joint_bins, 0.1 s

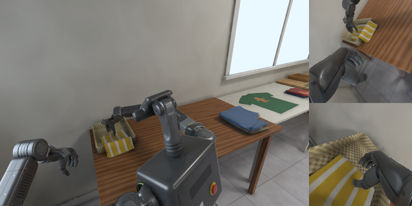R joints 115 18 -105 64 72 -57 56, 740 -96 38, 4 1 -100, 100 0 4, 53, tips 15 13 125, 21 81 125, 4 80 125, -12 81 122, -28 83 109. L joints 114 74 -70 113 111 -78 -9, 453 267 173, 0 0 -100, -60 80 0, 34, tips 15 -22 124, 21 -71 125, 4 -71 125, -13 -72 122, -27 -74 109. Torso joints 128. Base. Camera -180 367 701, 64 -65 -41, -73 -69 -5

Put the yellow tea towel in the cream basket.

128 126 128 124 130 123 131 140 128 128 128 128 128 128 128 128 128 128 128 128 128 128 128 128 128 128 128 128 128 128 91 128 128 128 128 128 128 128 128 128 128 128 128 128 128 128 128 128 128 128
